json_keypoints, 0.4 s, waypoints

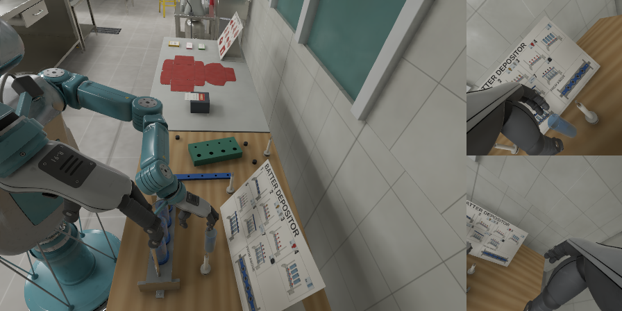R 553 -250 543, 0 0 -100, 100 0 0, 96, tips 15 -12 123, 21 106 124, 4 106 125. L 610 -20 181, 0 0 -100, -98 -22 0, 54, tips 15 -12 125, 24 -81 125, 7 -82 125. Base. Camera 707 -406 856, -4 73 -69, 98 16 11
{"right": {"points": [552.9, -250.0, 662.6, 495.0, -249.5, 542.5, 611.0, -249.5, 542.6], "thumb": [15.0, -12.0, 123.1], "index": [21.2, 105.6, 124.3], "middle": [4.0, 106.3, 125.3]}, "left": {"points": [609.8, -20.3, 301.4, 573.8, -27.9, 181.3, 646.4, -11.8, 181.5], "thumb": [14.8, -12.2, 124.6], "index": [24.2, -81.1, 125.4], "middle": [6.8, -82.0, 125.3]}, "base": [0.0, 0.0, 0.000]}

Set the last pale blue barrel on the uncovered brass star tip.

{"right": {"points": [552.9, -250.1, 662.5, 495.0, -249.6, 542.5, 611.0, -249.6, 542.6]}, "left": {"points": [651.1, 6.9, 261.1, 617.3, -9.0, 141.2, 684.2, 23.4, 141.0], "thumb": [14.9, -11.9, 124.6], "index": [24.2, -81.3, 125.4], "middle": [6.8, -82.1, 125.3]}}
